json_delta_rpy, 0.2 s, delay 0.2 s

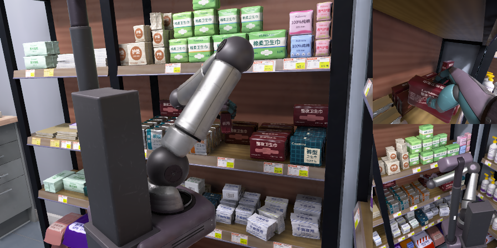R 526 194 1051, 65 12 -75, 63 -63 45, 31, tips 16 22 125, 21 69 126, 4 67 125, -13 63 122, -28 64 109. Base. Camera -391 -607 1330, 64 73 -25, 74 -67 -7

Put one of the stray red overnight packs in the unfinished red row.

{"arm": {"position": {"x": 5.2, "y": -3.5, "z": -24.1}, "rotation": {"roll": 1.0, "pitch": 0.4, "yaw": -4.9}, "grip": 0.16}}
